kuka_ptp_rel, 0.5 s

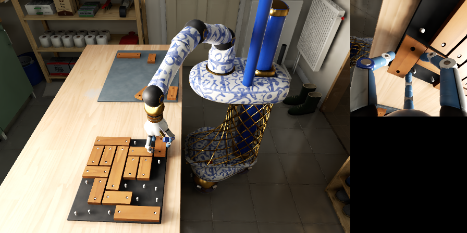R joints -57 57 4 59 -4 64 63, 371 526 38, 0 0 -100, 100 -2 0, 59, tips 0 -41 147, 30 18 146, -31 18 146. Torso joints 566. Base. Camera 275 1199 822, 2 -73 -68, -100 -2 -1

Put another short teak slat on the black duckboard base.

PTP_REL {A1 0.18, A2 -1.84, A3 0.03, A4 0.60, A5 0.09, A6 1.20, A7 -0.15}
GRIP(78.9)
SET_thumb({thumb_x 0.0, thumb_y -8.8, thumb_z 0.3})
SET_index({index_x 11.0, index_y 6.8, index_z 0.9})
SET_middle({middle_x -9.8, middle_y 6.3, middle_z 0.2})
